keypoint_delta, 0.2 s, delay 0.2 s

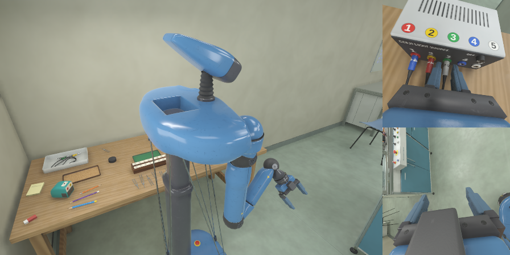R 543 785 771, 63 72 -30, -75 44 -49, 94. L 312 913 1711, 62 71 33, 47 0 -88, 26. Base. Camera 1763, 0 44 90, 100 0 0

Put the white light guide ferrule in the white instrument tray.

R500500500 L500499500488501523512501477 B500500500
